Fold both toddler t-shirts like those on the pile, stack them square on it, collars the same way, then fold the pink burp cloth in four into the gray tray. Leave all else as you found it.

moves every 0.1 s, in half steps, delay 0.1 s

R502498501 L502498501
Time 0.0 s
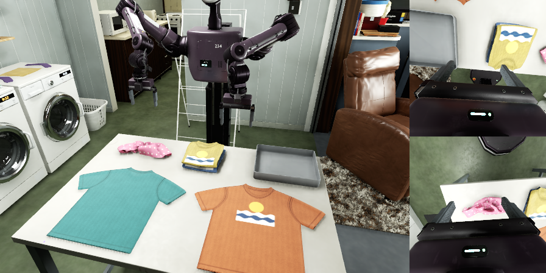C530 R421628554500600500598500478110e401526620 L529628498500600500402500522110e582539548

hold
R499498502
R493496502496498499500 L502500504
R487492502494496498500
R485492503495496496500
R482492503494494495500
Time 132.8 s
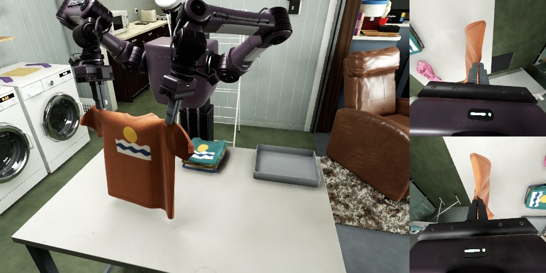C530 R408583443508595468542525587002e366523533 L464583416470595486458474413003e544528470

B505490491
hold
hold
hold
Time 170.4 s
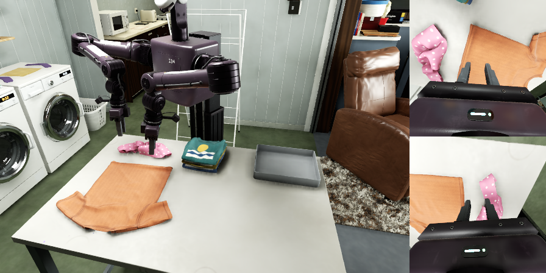C530 R403647512497599489499511599032e357557569 L442646474486599497513499401033e514558441

R543504463499474507500e530470438 L515502452502466501500
R540504466498474506500 L512502452502464501500
R537504469498474506500 L512504455500464500500
R540504469499474507500 L512504455499464502500
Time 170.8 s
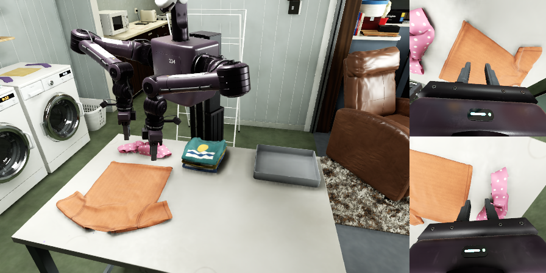C530 R411648505495599488481511598032e363553556 L445647464486599495536500407033e521560441

R542506467499474507500 L514504454500464503500
R543506466498474506500 L515504452502464501500
R543506466499474504500 L515506452502464501500
R543508469500474506500 L514508454499462502500
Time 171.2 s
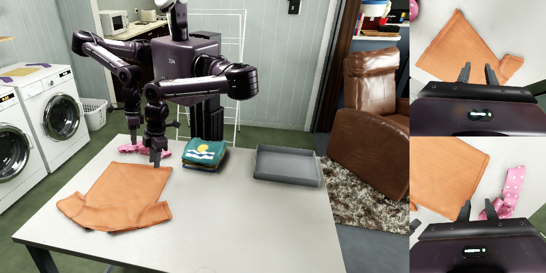C530 R421650496492599486459510591032e371553545 L449649452487599492563502422033e527563442

R542510470499474507500 L514508456499462502500
R542510470498474506500e541498459 L514508456502464501500e511502502
R542510470498474506500 L517510456502464501500
R539512470498474506500 L515510458499464502500
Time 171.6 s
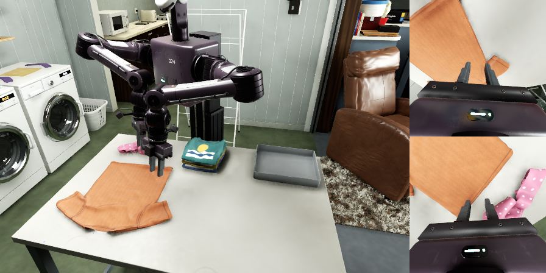C530 R430652489490598483441508581032e381553535 L452651442489599489582503443033e530564443

R539514473498474506500 L515512458499466502500
R538514475498474506500 L514512459502466501500
R538514475499474507500 L514514462502466501500
R537516476499476507500e538518472 L515516465499466502500
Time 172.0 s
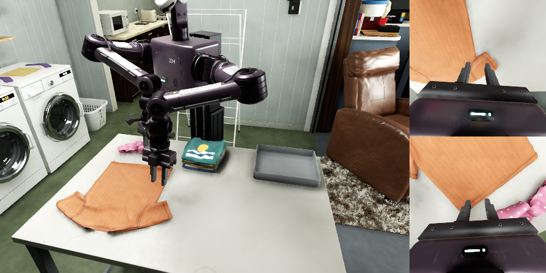C530 R438655483489598481428506569032e390555528 L455654433491599487593504464033e532566443

R535516478498476506500 L515518468499466502500
R534518479498476506500 L513518469502466501500
R531518482499476504500 L512520471502468501500
R530520484499476504500e527518484 L511522475500470500500
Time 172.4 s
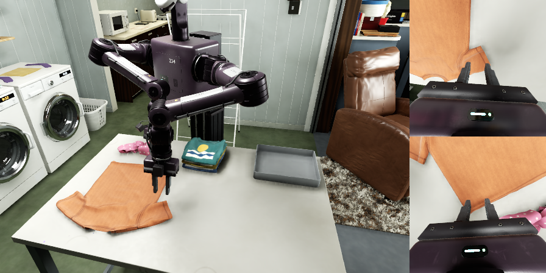C530 R446659477488597478416502554032e398558523 L458658425493599486599505489033e532568443

R526522485498478506500e522532484 L510522479500470500500
R523522488498480506500e520532486 L507522485499470502500
R521520491499480504500e518526489 L508522488499472502500
R518520494499480504500e509532492 L505522491502472501500
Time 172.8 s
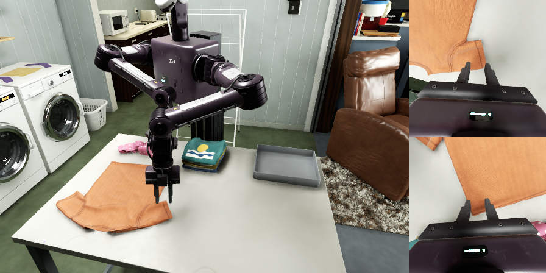C530 R451664474488596475408499540032e402564520 L460664421496599484599506512033e531570442

R514520496499480504500e502540494 L504522495502472501500e487504497
R511520496499482504500e500538497 L503520497500474500500
R507516498499482504500e503526497 L500514500499476502500
R504510501499488504500e504514498 L500510503499484502500
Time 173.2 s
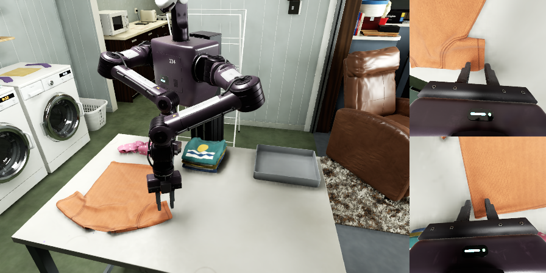C530 R454669472489596473403496526032e403571519 L461669419499599485595506532033e528571442

R503504503499494502500 L502502501500494500500
hold
L500498503500500500500
R499498502
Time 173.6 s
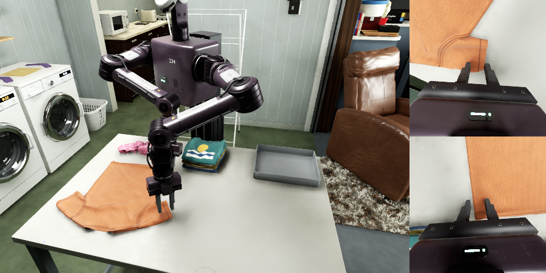C530 R455670472489595472402495521032e403571519 L461670419499599485593506537033e528571441

hold
hold
R499498504 L500496506
hold
R497498503 L499496504
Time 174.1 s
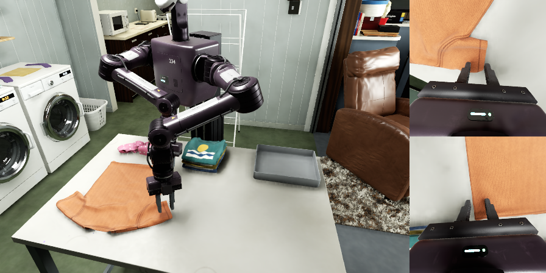C530 R455670472489596472402495521032e402571519 L461670419499599485593506537033e528571441

hold
hold
L499500502
R500502503 L500504503
R500506503 L502510504
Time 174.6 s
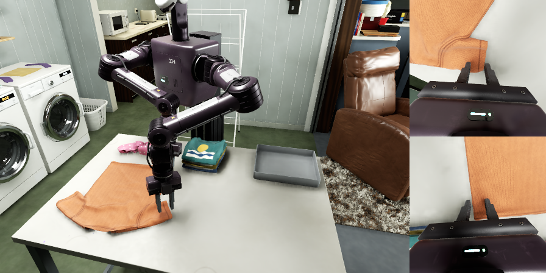C530 R454670472489596472402495521032e402571519 L461670419499599485593506537033e528571441

R500506503 L503514503
R500504503 L503512503
R500502503 L502508504
R500502503 L500504503
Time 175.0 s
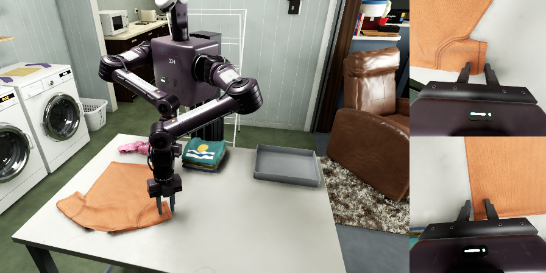C530 R455672472489596473402495521032e403572519 L461673419499599485593506537033e528572441

R500502503 L500504503
L500506503
R500500503 L500506503500500500497
R500500503 L500504503
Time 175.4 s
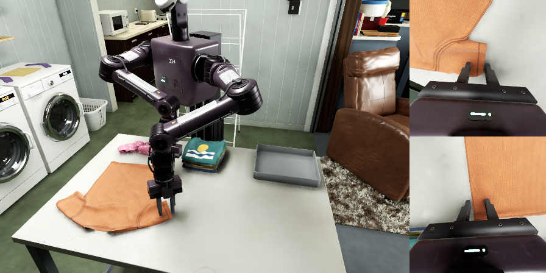C530 R455672472489596473402495521032e403573519 L461675419499599485593506537033e527573441

R500502503 L500504503
L500506503500500500490
L500506503500500500497
R500500500500500500495 L496504499499500502497
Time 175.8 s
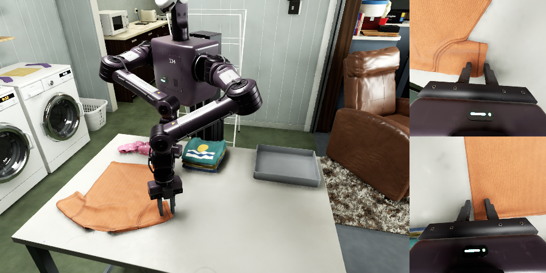C530 R455673473489595472402495521032e403573519 L462675420499599485593506537023e527573441

hold
R499500502
hold
R500498503500500500495
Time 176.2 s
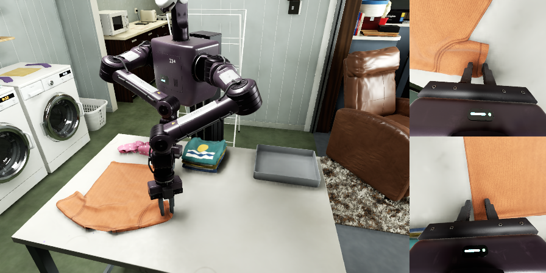C530 R455673472489595472402495521027e403573519 L461675420500599485593506537021e527573441

R500500503 L499502502
R499502502500500500495 L499502502499500502495
L499504502
R500500503500500500495 L502504501500500500495
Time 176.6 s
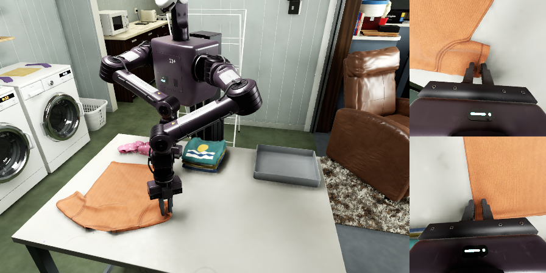C530 R454673472489596473402495521018e403573519 L461675419499599484593507537016e527573441

hold
R500502503500500500497
R500504500 L503506503
R500504500
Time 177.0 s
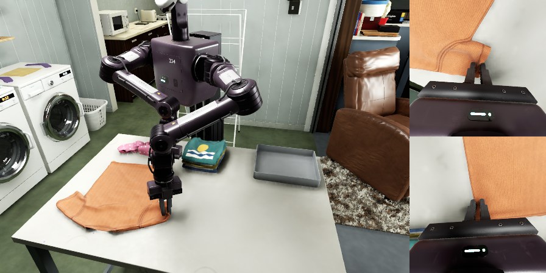C530 R455674472489596473402495521009e403574519 L461675419498599485593507537011e527573441

R500504503
R500506503
hold
R500506503500500500504
R500504503
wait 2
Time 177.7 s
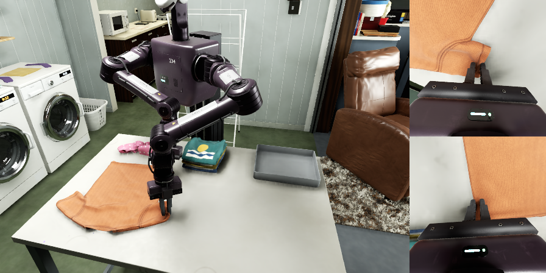C530 R455674472489595472402495521013e403574519 L461675419498599484593507537012e527573441

hold
R497506503500500500497 L503506503500498497497
L503506503500498497494
R497504503500500500497 L503506503501500498494
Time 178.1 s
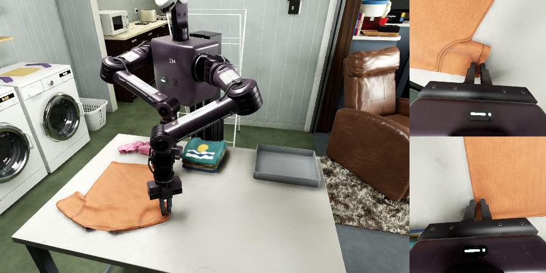C530 R455674472489595472402495521013e403574519 L461675419499599484592507537011e527573441

L503506503501500498494
L506508502501500498507
L506506502
hold
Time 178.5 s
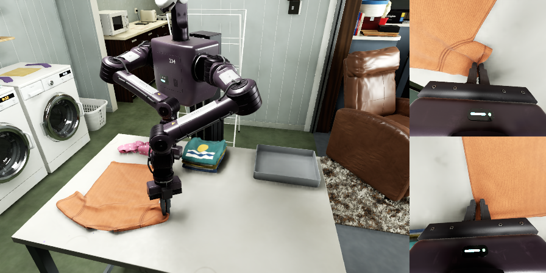C530 R455674472489595472402495521010e403574519 L461675419498599485593507537004e527573441

hold
hold
R500506503501500498497 L500506503498500499497
hold
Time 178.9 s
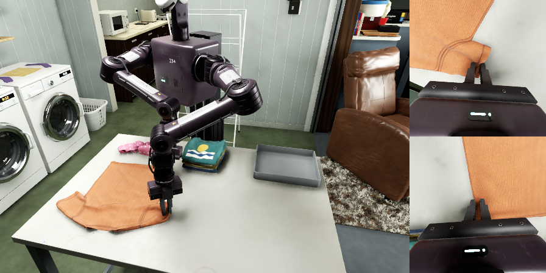C530 R455674472488595472402494521011e403574519 L461675419499599485593507537011e527573441

R500504503
hold
L503506503501500498497
R502504501498500499497
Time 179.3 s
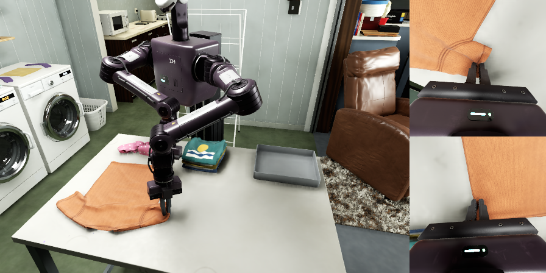C530 R454674472489596473402495521006e403574519 L461675419499599484593507537004e527573441

hold
hold
L505504504
L505504504498500499505
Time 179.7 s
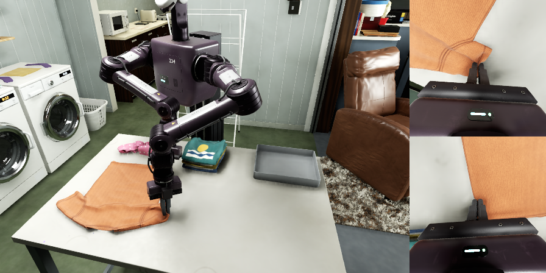C530 R454674472489595472402495521002e403574519 L461675419499599484593507537004e527573441

R500504503500500500505
L503504503501500498500
hold
hold
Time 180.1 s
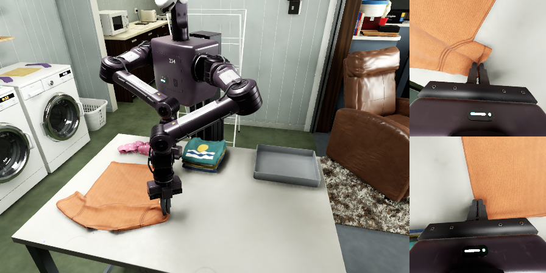C530 R454674472489595472402495521002e403574519 L461675419499599485593507537004e527573441

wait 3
R500502503 L502498504500502497500
R500498503500500497500e485514503 L499490504498506496500
R497494503500500494500e474520509 L492482503498508496500
R493490505500500494500e474512509 L488474505500510494500
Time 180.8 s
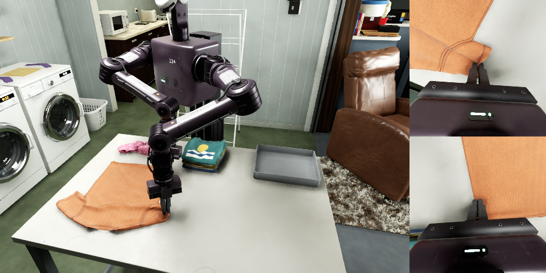C530 R454674472491596472402497521002e400576520 L460673419500599484594505533004e526572441

R492488506500500494500e477502509 L485468505498512493500
R493486505500500494500e477502509 L483466507498514493500
R492484503498500493500e475494510 L479464506498516493500
R489484504498500493500e472492510 L476466506498516490500
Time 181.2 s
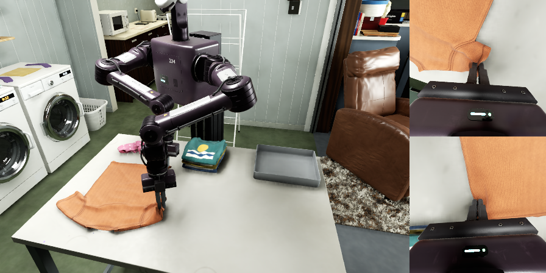C530 R452671473495596472402501521002e395575522 L457666420504598483597501523004e522570440

R488482505498500493500e471496515 L469464508498516490500
R485484505499500492500e470498516 L465464510497518492500e452472498
R483486507499500492500 L462466510497520492500e446468501
R485486505499500492500 L464470508498518490500e446470504
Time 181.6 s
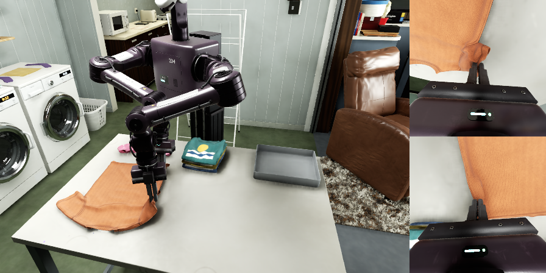C530 R449668473501596471403507521002e388574526 L449659421508598480599494510004e512564440

R490490505 L478482507500512494500e463486503
R496496502498500499500 L493492505
hold
hold
